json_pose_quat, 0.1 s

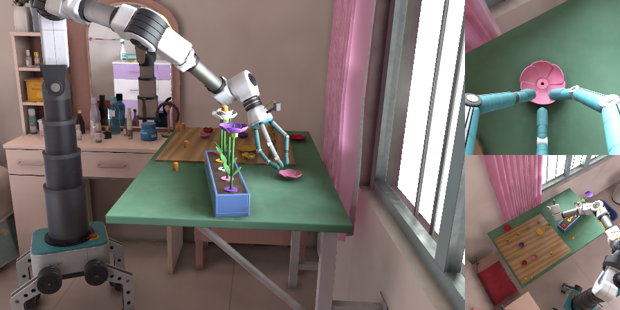R 669 -580 820, 29 -46 -84, -96 -10 -27, 21, tips 0 -17 199, 15 9 199, -15 8 200. Base. Camera 22 -1792 1253, 35 89 -28, 93 -36 2
{"arm": {"position": [0.669, -0.580, 0.820], "rotation": [0.068, 0.689, -0.668, 0.274], "gripper": 0.021, "thumb": [0.000, -0.017, 0.199], "index": [0.015, 0.009, 0.199], "middle": [-0.015, 0.008, 0.200]}, "base": [0.000, 0.000, 0.000]}

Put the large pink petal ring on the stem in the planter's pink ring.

{"arm": {"position": [0.673, -0.587, 0.801], "rotation": [0.060, 0.701, -0.654, 0.278]}}
